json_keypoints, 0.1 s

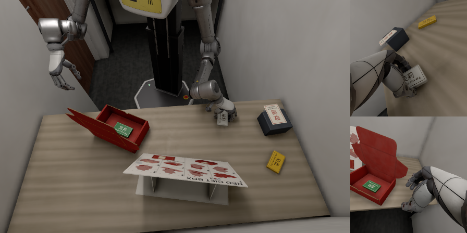R 543 -161 230, -2 34 -94, 100 5 -1, 49, tips 13 18 134, 25 84 136, 6 83 135, -11 84 131. L 331 550 17, 6 2 -100, 27 -96 0, 57, tips 12 -12 134, 25 -86 136, 6 -84 135, -11 -86 131. Base. Camera 870 498 899, -44 -19 -88, -39 92 -1
{"right": {"points": [545.4, -202.2, 342.3, 508.1, -162.8, 229.8, 576.9, -159.6, 229.2], "thumb": [13.3, 18.5, 134.4], "index": [24.5, 83.9, 135.7], "middle": [6.4, 83.3, 135.2], "ring": [-11.4, 84.2, 131.3]}, "left": {"points": [323.8, 547.1, 136.3, 341.5, 512.4, 16.4, 321.0, 586.6, 16.6], "thumb": [12.2, -11.7, 133.9], "index": [25.0, -86.0, 135.5], "middle": [6.2, -83.9, 135.2], "ring": [-11.3, -85.6, 131.3]}, "base": [0.0, 0.0, 0.000]}

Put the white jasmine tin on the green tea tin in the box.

{"right": {"points": [545.5, -202.2, 342.1, 508.2, -162.8, 229.7, 577.2, -159.6, 229.1], "thumb": [12.7, 18.3, 134.3], "index": [24.5, 84.0, 135.6], "middle": [6.3, 83.3, 135.1], "ring": [-11.4, 84.4, 131.3]}, "left": {"points": [323.8, 547.2, 135.8, 339.2, 521.3, 16.0, 323.7, 577.7, 16.1], "thumb": [13.4, -31.1, 131.9], "index": [24.0, -75.6, 134.5], "middle": [6.5, -80.3, 134.1], "ring": [-11.2, -82.6, 131.4]}, "base": [0.1, 0.1, 0.000]}
